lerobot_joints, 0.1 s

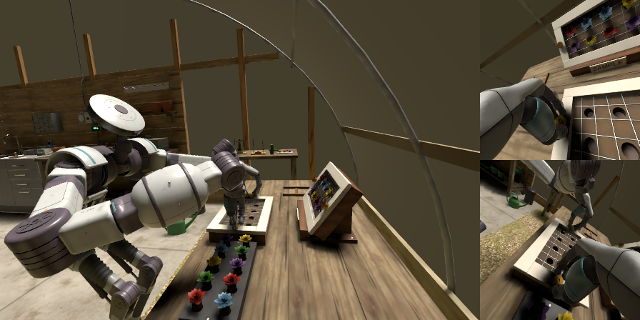R joints 113 51 -67 94 110 -78 -48, 755 -197 83, 1 1 -100, 3 100 1, 21, tips 21 37 153, 34 79 155, 9 79 155. L joints 108 37 -62 115 44 -114 88, 752 125 82, 0 -2 -100, -87 -50 1, 21, tips 21 -38 153, 34 -79 155, 9 -79 154. Torso joints 292. Base. Camera 950 -925 445, -22 96 -18, 98 21 -6
{"right_j1.pos": 113.5, "right_j2.pos": 51.2, "right_j3.pos": -67.0, "right_j4.pos": 93.8, "right_j5.pos": 110.2, "right_j6.pos": -78.0, "right_j7.pos": -47.8, "right_grip.pos": 18, "right_thumb_x.pos": 21.4, "right_thumb_y.pos": 37.5, "right_thumb_z.pos": 153.2, "right_index_x.pos": 33.7, "right_index_y.pos": 79.3, "right_index_z.pos": 154.8, "right_middle_x.pos": 9.0, "right_middle_y.pos": 78.5, "right_middle_z.pos": 154.6, "left_j1.pos": 107.9, "left_j2.pos": 37.1, "left_j3.pos": -62.3, "left_j4.pos": 114.5, "left_j5.pos": 44.4, "left_j6.pos": -113.6, "left_j7.pos": 87.7, "left_grip.pos": 18, "left_thumb_x.pos": 21.1, "left_thumb_y.pos": -37.6, "left_thumb_z.pos": 153.0, "left_index_x.pos": 34.0, "left_index_y.pos": -78.9, "left_index_z.pos": 154.9, "left_middle_x.pos": 8.9, "left_middle_y.pos": -79.3, "left_middle_z.pos": 154.3, "t1.pos": 291.9, "forward.pos": 0.0, "left.pos": 0.0, "turn_left.pos": 0.0}

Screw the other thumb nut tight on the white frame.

{"right_j1.pos": 113.6, "right_j2.pos": 52.2, "right_j3.pos": -67.4, "right_j4.pos": 95.5, "right_j5.pos": 108.4, "right_j6.pos": -75.9, "right_j7.pos": -42.3, "right_grip.pos": 0, "right_thumb_x.pos": 23.4, "right_thumb_y.pos": 57.5, "right_thumb_z.pos": 147.2, "right_index_x.pos": 32.7, "right_index_y.pos": 69.3, "right_index_z.pos": 151.7, "right_middle_x.pos": 8.0, "right_middle_y.pos": 69.5, "right_middle_z.pos": 150.6, "left_j1.pos": 110.3, "left_j2.pos": 39.0, "left_j3.pos": -65.2, "left_j4.pos": 115.5, "left_j5.pos": 46.1, "left_j6.pos": -109.8, "left_j7.pos": 85.3, "left_grip.pos": 8, "left_thumb_x.pos": 22.1, "left_thumb_y.pos": -49.6, "left_thumb_z.pos": 150.0, "left_index_x.pos": 33.0, "left_index_y.pos": -72.9, "left_index_z.pos": 152.9, "left_middle_x.pos": 8.9, "left_middle_y.pos": -74.3, "left_middle_z.pos": 152.3, "t1.pos": 292.0, "forward.pos": 0.0, "left.pos": 0.0, "turn_left.pos": 0.0}
